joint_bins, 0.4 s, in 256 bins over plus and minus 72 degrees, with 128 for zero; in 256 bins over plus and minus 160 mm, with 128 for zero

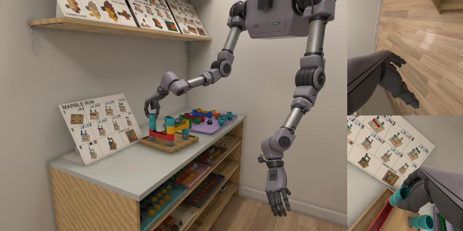R joints 21 -5 58 -41 -64 77, 569 -307 904, 3 2 -100, 47 -88 0, 33, tips 16 21 124, 22 69 126, 5 69 125, -12 43 55, -28 40 51. L joints 9 9 39 147 37 -152, 323 352 662, -40 37 -84, -91 -28 31, 96, tips 15 12 123, 26 -105 124, 5 -106 125, -16 -106 122, -40 -102 103. Torso joints 636. Base. Camera 1120 863 1224, -49 -84 -24, -86 51 0

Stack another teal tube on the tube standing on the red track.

128 128 128 128 128 128 122 128 117 129 129 139 129 128 137 129 128 127 130 128 127 130 128 128 128 128 128 128 255 128 128 128 128 128 128 128 128 128 128 128 128 128 128 128 128 128 128 128
